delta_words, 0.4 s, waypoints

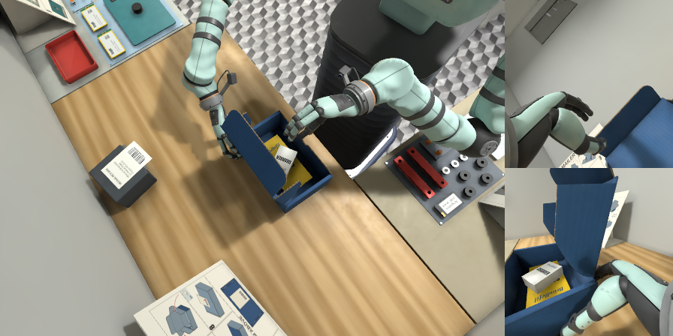R -67 787 348, 68 71 -19, -26 0 -97, 81, tips 13 -11 103, 18 88 105, 3 89 105. L 57 557 257, -67 61 -43, 53 79 30, 42, tips 13 -13 104, 18 -67 105, 4 -67 105. Base. Camera 841, -5 95 32, 100 5 0

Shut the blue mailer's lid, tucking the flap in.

R near 1 tipaway 0t500500500i500501500m500499500 L left 65 up 36 away 36 tipnear 9 ccw 2 tipleft 16 open 2t500502500i500499500m500499500 B500501499
